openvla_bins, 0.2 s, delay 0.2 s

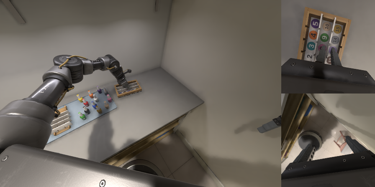R 565 159 383, 0 67 74, 98 13 -12, 110. L -109 -53 826, 32 54 78, 38 69 -62, 18. Base. Head 10 48. Camera 619, 0 -67 -74

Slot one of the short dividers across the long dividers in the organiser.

128 128 128 128 128 128 255 107 126 107 128 126 126 42 128 128 128 128 128
